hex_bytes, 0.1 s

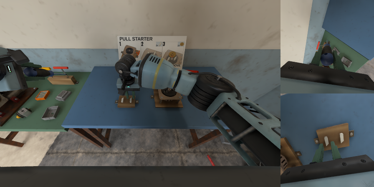R -56 429 339, 1 100 0, -100 1 0, 24. L -383 217 285, -11 65 75, 12 76 -64, 33. Base. Head 0 50. Camera 473, 0 76 64, 100 0 0

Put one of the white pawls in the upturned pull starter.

801803826800800800C8D800800800800800800C85800800800800800
